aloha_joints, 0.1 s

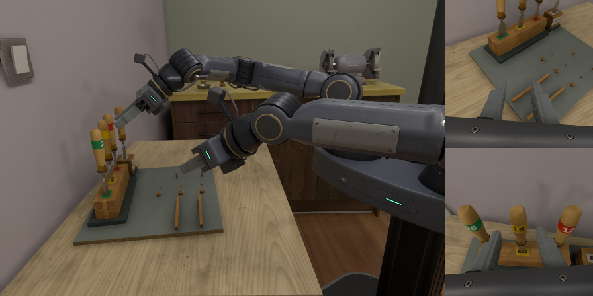R joints 59 63 88 88 59 -59 51, 668 -406 238, 79 -22 -58, -27 -96 0, 44. L joints 15 76 69 82 105 -33 -9, 594 -140 192, 32 -77 -55, -92 -38 0, 31. Torso joints 509. Base. Camera 833 378 436, -48 -80 -35, -85 52 -3
[0.268, 1.326, 1.204, 1.429, 1.841, -0.576, -0.158, 0.28, 1.033, 1.108, 1.539, 1.538, 1.025, -1.037, 0.891, 0.40, 0.509, 0.000, 0.000, 0.000]

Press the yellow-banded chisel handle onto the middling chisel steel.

[0.267, 1.325, 1.205, 1.428, 1.842, -0.578, -0.158, 0.28, 1.117, 1.031, 1.623, 1.683, 1.083, -1.107, 0.938, 0.40, 0.507, 0.000, 0.000, 0.000]
